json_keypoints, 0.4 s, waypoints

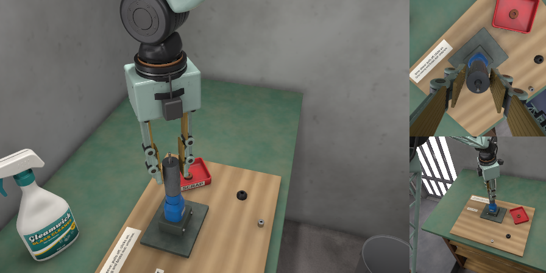R 796 -18 225, 0 0 -100, -75 -66 0, 46. Camera 555 454 727, 25 -74 -62, -95 -32 0
{"arm": {"points": [796.0, -18.2, 345.5, 820.9, 3.5, 225.6, 771.5, -39.6, 225.4]}}

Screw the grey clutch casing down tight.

{"arm": {"points": [795.8, -18.5, 345.5, 802.2, 14.1, 225.6, 789.7, -50.3, 225.4]}}
